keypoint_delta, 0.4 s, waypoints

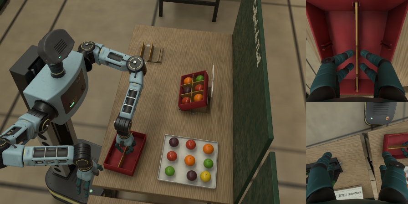R -254 1343 625, 0 100 0, 38 0 92, 112, tips 19 -66 131, 19 66 131, -19 66 131, -19 -66 131. L -125 1533 890, 0 100 0, 95 0 -30, 14, tips 19 15 131, 19 -15 131, -19 -15 131, -19 14 131. Base. Camera 1581, 1 79 62, 100 -1 0

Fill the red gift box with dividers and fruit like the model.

R500500501500500499500500499i500500500m500500500 L500490501505499499496499502t500501500i500499500m500499500r500502500 B500500500
